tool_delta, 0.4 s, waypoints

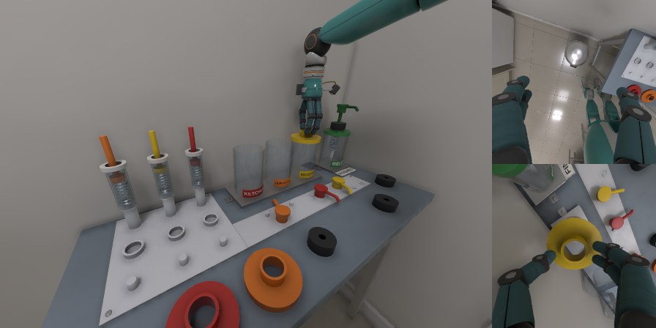R 204 112 557, 1 100 -1, 2 -1 -100, 55, tips 0 -36 145, 12 36 147, -12 36 147. L -475 -77 -24, 0 100 0, 71 0 70, 126, tips 0 75 145, 12 -74 147, -12 -74 147. Base. Head -45 24. Camera 293, 0 41 91, 100 0 0

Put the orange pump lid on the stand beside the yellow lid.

R477551481500500500501t500499501i500501500m500501500 L500500500 B500500500 E501500
